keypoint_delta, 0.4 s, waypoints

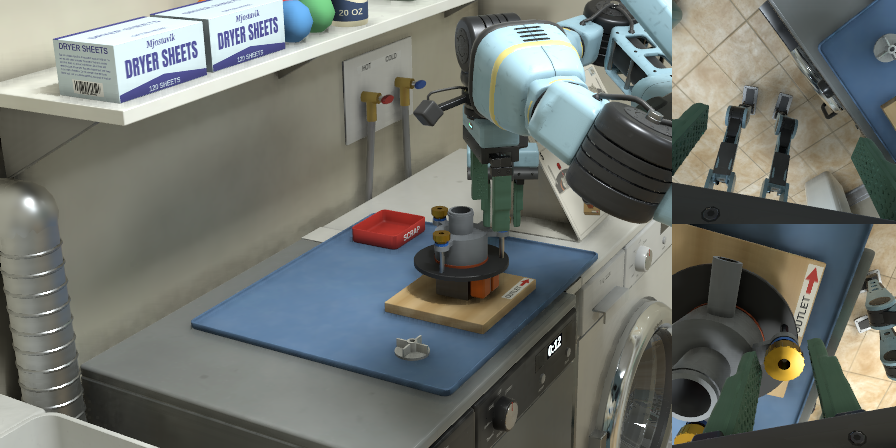R 239 641 1701, 0 100 0, 99 0 -10, 37. L 174 488 1344, 0 100 0, -10 0 100, 110. Base. Camera 794, -2 35 94, 100 5 0

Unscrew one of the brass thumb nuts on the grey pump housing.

R499500500531500544472500456 L500500500 B500500500
